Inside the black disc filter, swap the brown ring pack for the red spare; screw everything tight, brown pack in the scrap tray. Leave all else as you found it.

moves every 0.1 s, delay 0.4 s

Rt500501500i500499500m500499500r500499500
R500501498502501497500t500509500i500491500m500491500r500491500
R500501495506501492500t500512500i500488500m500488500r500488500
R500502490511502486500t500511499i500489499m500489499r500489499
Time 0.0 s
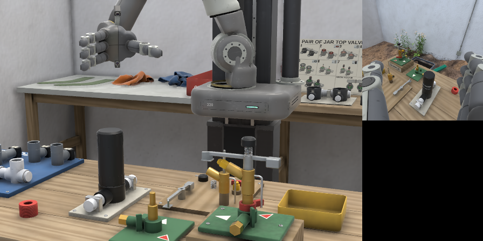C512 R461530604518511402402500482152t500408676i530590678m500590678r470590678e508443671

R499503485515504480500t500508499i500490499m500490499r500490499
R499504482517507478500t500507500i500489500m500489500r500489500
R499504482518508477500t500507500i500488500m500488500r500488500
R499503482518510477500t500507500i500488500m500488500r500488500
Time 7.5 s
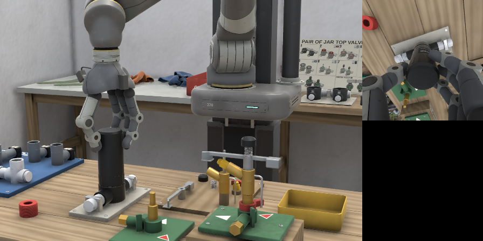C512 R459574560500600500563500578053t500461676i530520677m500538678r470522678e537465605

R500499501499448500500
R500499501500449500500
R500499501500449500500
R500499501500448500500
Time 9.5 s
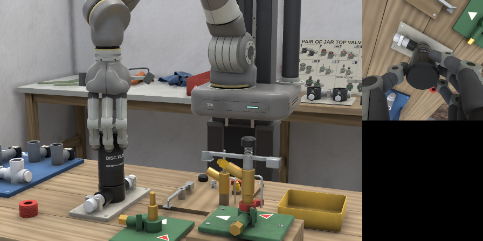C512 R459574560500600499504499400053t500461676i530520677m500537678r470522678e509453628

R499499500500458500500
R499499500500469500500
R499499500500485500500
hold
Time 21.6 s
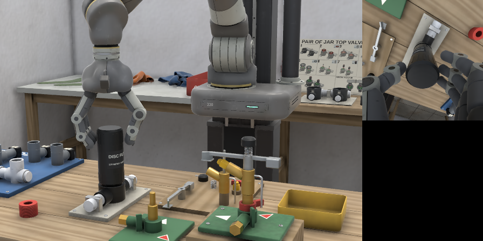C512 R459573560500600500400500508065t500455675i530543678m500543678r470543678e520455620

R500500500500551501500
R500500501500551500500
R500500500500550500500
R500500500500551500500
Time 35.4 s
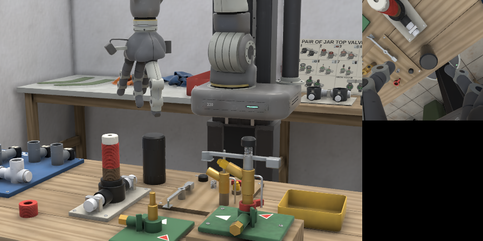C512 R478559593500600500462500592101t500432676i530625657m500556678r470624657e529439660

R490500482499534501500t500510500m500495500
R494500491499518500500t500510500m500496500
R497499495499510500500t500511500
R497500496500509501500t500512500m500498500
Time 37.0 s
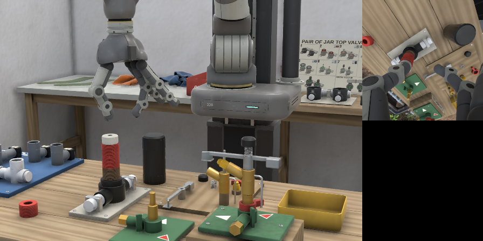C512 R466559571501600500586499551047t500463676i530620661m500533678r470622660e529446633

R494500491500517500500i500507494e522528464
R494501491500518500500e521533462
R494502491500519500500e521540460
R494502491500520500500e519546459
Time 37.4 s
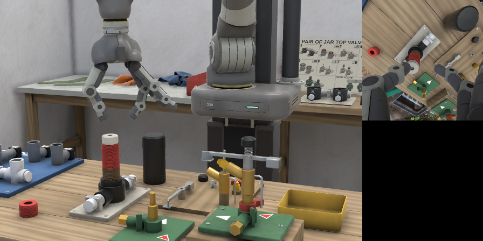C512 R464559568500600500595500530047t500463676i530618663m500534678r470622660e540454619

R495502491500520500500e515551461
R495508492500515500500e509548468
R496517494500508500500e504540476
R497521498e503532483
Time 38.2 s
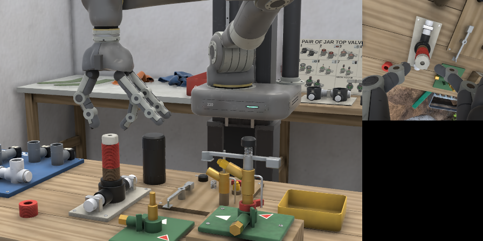C512 R459563560500600500598500480048t500463676i530624658m500534678r470622660e554489588

hold
hold
Rt500501500m500499500r500503497
R499500501500502500500t500505500m500495500e501505498
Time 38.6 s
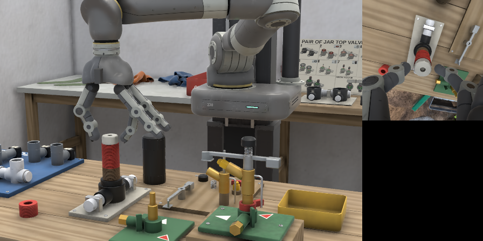C512 R459571560500600500598500480048t500463676i530624658m500534678r470622660e555499583

R500500500500503500500e501509497
R500500500t500505500m500495500e501506498
Rt500505500m500495500
Rt500505500m500495500
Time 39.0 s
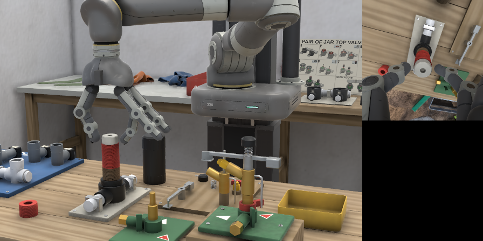C512 R459571560500600500598500479047t500464676i530624658m500534678r470622660e555501583

Rt500505500m500495500
R500500500500499500500t500505500m500499500e500503499
R500500500500495500500t500501500m500498499e501505499
R500500500500486500500t500509497i500498501m500484495r500502499
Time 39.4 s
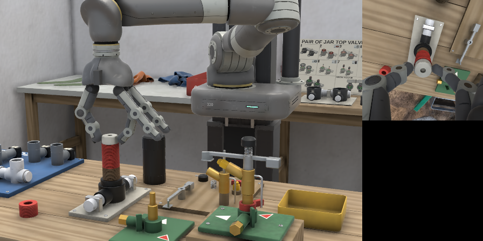C512 R459571560500600500597500477035t500470676i530624658m500528678r470621660e555503582

R500500500500475500500t500518493i500495504m500470488r500498502e498480507
R500500500500462500500t500524490i500492507m500462483r500494505
R500499500500453500500i500492506r500492506
R500499500500449500500t500524490i500494504m500463483r500492506
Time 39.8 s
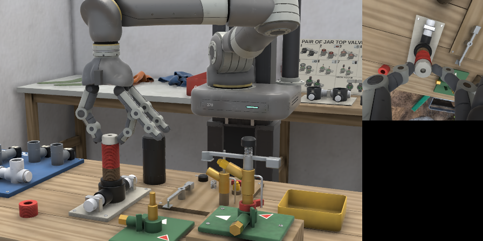C512 R459571560500600500599500483032t500472676i530624658m500528678r470621660e555504581

R500499500500449500500i500495504r500493505
R500499501500449500500i500493504r500492505
R500499501499449500500i500493505r500492505
R500499501499449500500i500495503r500493504
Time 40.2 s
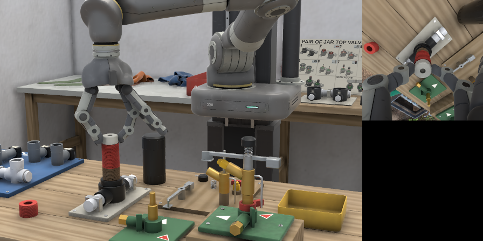C512 R459572560500600500590500543028t500474675i530613666m500525678r470615665e554493586

R500499501500449500500i500496502r500493504
R500499501500449501500i500501499r500494503
R500499501500449500500
R500499502500449500500r500496502
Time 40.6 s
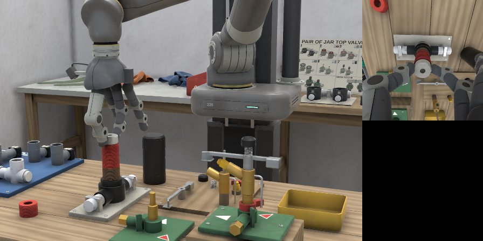C512 R459572560500600500533500594028t500473675i530606671m500525678r470606671e549480593

R500499502500449500500r500496502
R500499502500449500500
R500499502500449500500
R500499502500449500500
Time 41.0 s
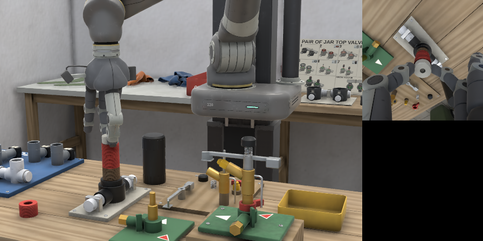C512 R459571559500600500456500590028t500474675i530602674m500525678r470600674e542469601

R499499502500449499500
R499499502500449499500r500498500e485492512
R499499502500449500500
R499499502500449500500
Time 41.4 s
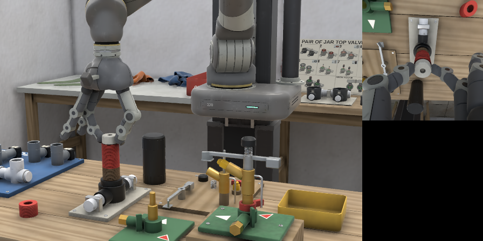C512 R459571559499600500405499532028t500474675i530602674m500525678r470597676e535461609

R499499502500449500500
R499499502500449500500
R498499501501449500500
R498499501501449500500
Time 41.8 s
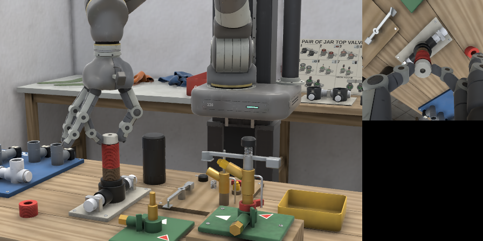C512 R459571559499600500411499455028t500474675i530603674m500525678r470594676e528457615

R498499501500449499500
R498499501500449499500
R498499501500449500500e492499506
R499499501500449500500
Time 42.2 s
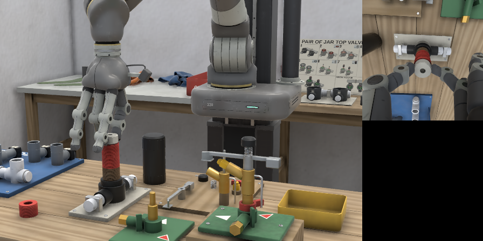C512 R459571559499600500469500405028t500474675i530603674m500525678r470595676e522454620

R499499500500449500500
R499499500500449500500
R499499500500449500500
R499500500501449500500
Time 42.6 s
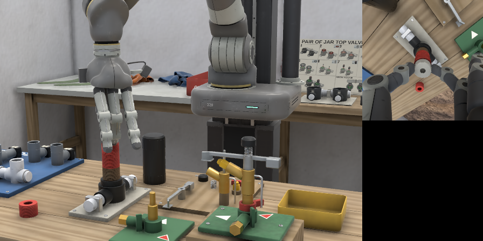C512 R459571560500600499546499411028t500474675i530603674m500525678r470595676e517453624

R499499500500450500500
R499499500500456500500
R500500500500465500500
R500500500500481500500
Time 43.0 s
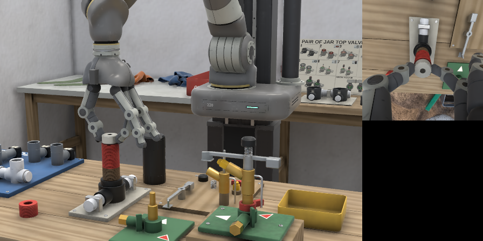C512 R459571560500600500595499470028t500474675i530603674m500525678r470595676e512453627

R500499500500494500500
hold
hold
R500500500500502500500t500518493i500504497m500472489
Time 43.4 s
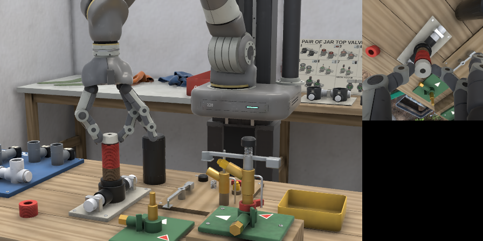C512 R459571560500600500596500527028t500474675i530603674m500525678r470595676e509453629

R500500500500503500500t500506498i500502499m500490497
R500499500500504501500t500499500i500501500m500501500
R500500500500506501500t500498500m500502500
R500500500500514500500t500497500m500502500
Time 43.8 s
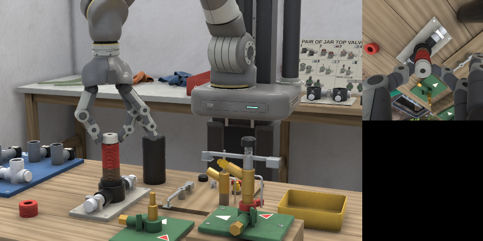C512 R459571560500600500595499532028t500474675i530603674m500525678r470595676e508453629

R500500500500525500500t500496500i500499500m500503500
R500500501500538500500t500492500i500511493m500507500r500514493e509499494
R501500501500547500500i500514491m500507499r500520489
R501500500500550500500t500495500i500513491m500504500r500517490
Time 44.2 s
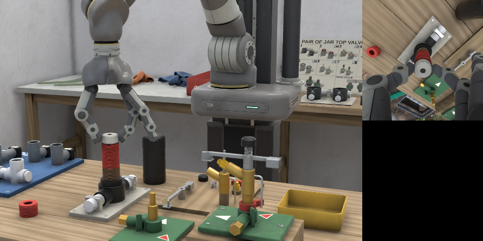C512 R459571560500600500597500523033t500472676i530603674m500528678r470595676e509453629

R500500500500551500500t500498500i500508494r500515490
R499500500500551500500i500508493r500512491
R500500500500551500500i500508493
R500500500500550500500r500506495
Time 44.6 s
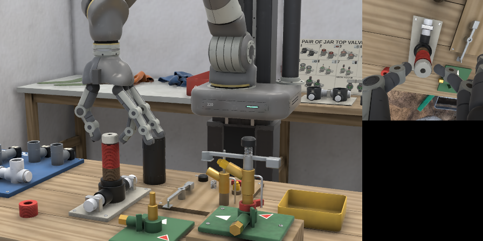C512 R459571560500600500593500463046t500465676i530612667m500534678r470609669e512453627

R500500500500551500500e513503491
R500499500500551500500
R501500500500550500500i500505496
R500500501500550500500
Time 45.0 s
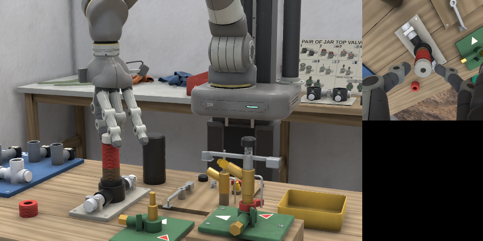C512 R459571560500600500540500408047t500464676i530619662m500535678r470622659e516453624

R500500500500551500500i500505496
R500500500500551500500i500502498
R500500500500551500500e515506487
R500500500500550500500i500501499
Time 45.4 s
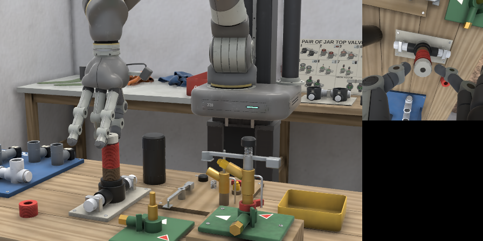C512 R459571560500600500473500404047t500464676i530620661m500535678r470624657e521454620

R500500499500550500500
R500500500500551500500i500503497
R500500501500551500500
R501500500500550500500
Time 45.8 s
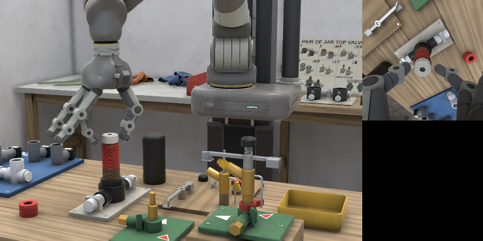C512 R459571560500600500408500460047t500464676i530623659m500535678r470624657e527456616

R500500500500550500500i500503497e518514483
R500500500500551500500
R500500500501551500500
R500500500501551500500
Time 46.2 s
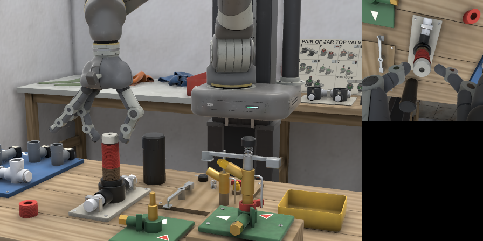C512 R459571560500600500407500537047t500464676i530623659m500535678r470624657e533460610

R500501500500550500500
R500501500500550500500
R499500500500550500500
R499500500500550500500
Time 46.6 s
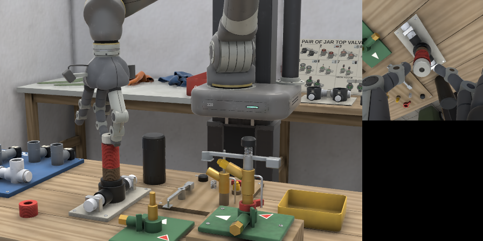C512 R459571560500600500452500588047t500464676i530622659m500535678r470624657e541467603

R500500500500551500500
R500501500500551500500
R500501500500550500500
R500500500500550500500
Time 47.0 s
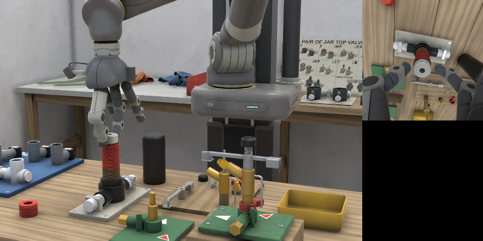C512 R459571560500600500536500593047t500464676i530622659m500535678r470624657e547476595

R500500500500549500500e508533485
R500500501500543500500
R499501501500534499500e502536486
R499500500500519499500
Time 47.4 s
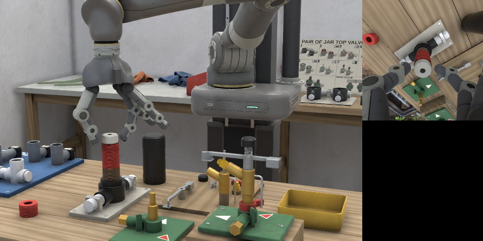C512 R459571560500600500592500540047t500464676i530622659m500535678r470624657e553488588

R500501499500506500500
hold
hold
R499500501500498500500t500504500i500502498m500496500
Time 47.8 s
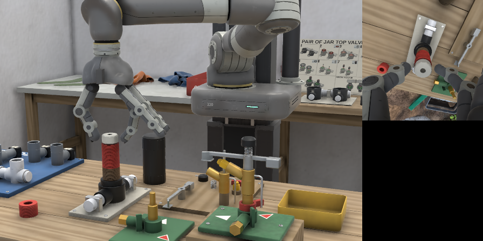C512 R459571560500600500598500481047t500464676i530622659m500535678r470624657e555503582

R499500501500497500500m500495500
Rt500505500m500495500
Rt500504500i500503497m500495500
R500500500500498500500t500504500m500495500
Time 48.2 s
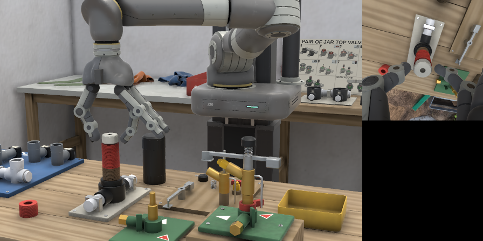C512 R459571560500600500598500479047t500464676i530622659m500535678r470624657e556505581

R500500500500495500500t500504500m500495500
R500500500501486500500t500504500m500500499
R500500500501475500500t500504500m500501499
R500500500500463500500t500503499m500493498
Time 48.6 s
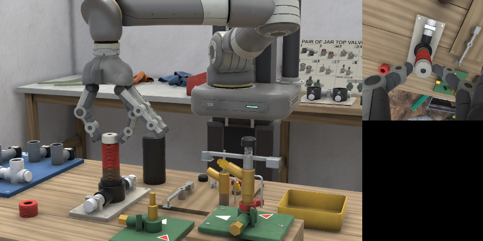C512 R459571560500600500598500482037t500469676i530621660m500529678r470624657e556505581

R500499500499454500500t500512496i500501499m500477493r500495504
R500499500500450500500t500521492i500497502m500465486r500493506
R500499500500449500500t500524491i500493505m500463484r500493506
R500499500500449500500t500524490i500493505r500492506
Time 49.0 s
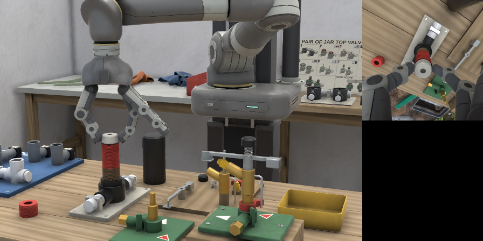C512 R459571560500600501600500504034t500472676i530621660m500529678r470624657e555501582

R500499500500449500500i500496503r500492506
R500499500500449500500i500499501r500492506e489475516
R500499501500449500500r500492505
R500499501500449500500i500501499r500492505
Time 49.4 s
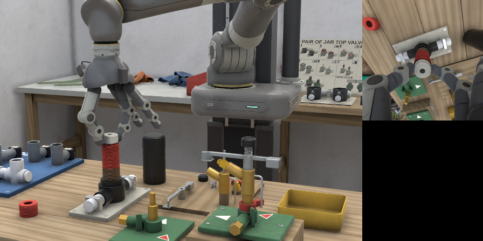C512 R459571560500600500564500577028t500473675i530612667m500524677r470618663e552487588

R500499501500450500500r500492505
R500499501500450500500r500492504
R500499501500449500500i500497502
R500499502499449500500i500495503r500496502
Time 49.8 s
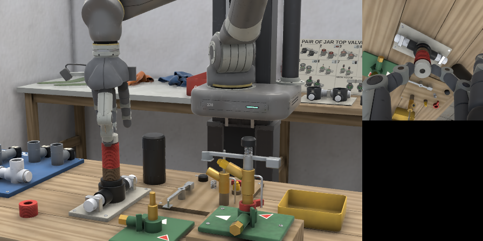C512 R459571560500600500490500599028t500473675i530608670m500524677r470608670e547475596

R500499502499450500500r500495502
R500499502500449500500i500498501e486488514
R500499502501449500500i500498501
R500499502500450500500
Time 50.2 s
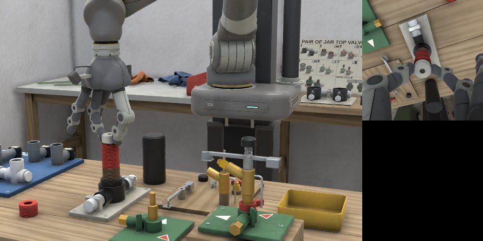C512 R459571559500600500423500563028t500473675i530607671m500524677r470599674e540466604

R499499502500450499500
R499499502500449500500i500498501
R499499502500449500500
R499499502500450500500
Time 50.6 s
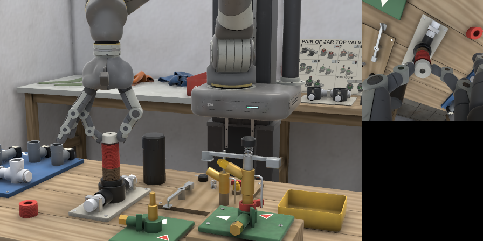C512 R459571559499600500400499500028t500473675i530603673m500525677r470595676e533460610

R499499502501450500500
R498499502501449500500i500498501e489497507
R498499501500449499500
R498499501500450499500
